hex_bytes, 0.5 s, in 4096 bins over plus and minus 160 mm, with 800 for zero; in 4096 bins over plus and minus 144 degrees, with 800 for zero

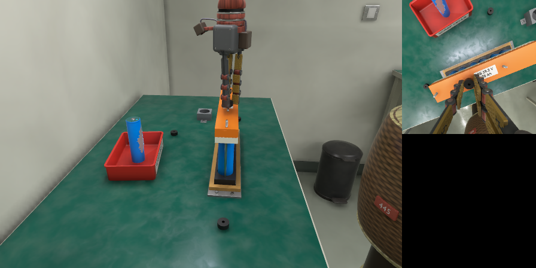R 68 233 665, 1 100 1, 46 -1 89, 23. Base. Camera 444, -1 45 89, 100 1 0

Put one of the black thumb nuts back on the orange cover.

7FF80086D8037FE80EE4C800800800
